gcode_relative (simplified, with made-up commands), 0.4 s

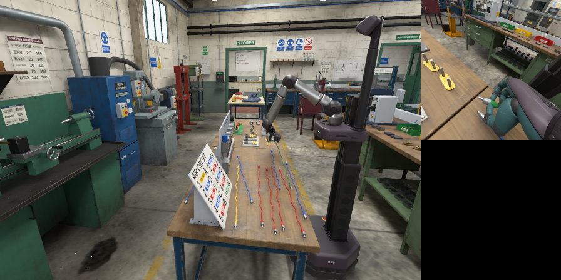R 420 -208 88, 14 -36 -92, -93 -37 0, 2, tips 18 34 106, 18 58 107, 7 45 61, -10 43 55, -22 42 50. Base. Camera 645 1697 709, 16 -94 -31, -99 -16 -2

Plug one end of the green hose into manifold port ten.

G91 G1 X49.9 Y9.0 Z0.6 A0.0 B0.2 C16.3 S0.0
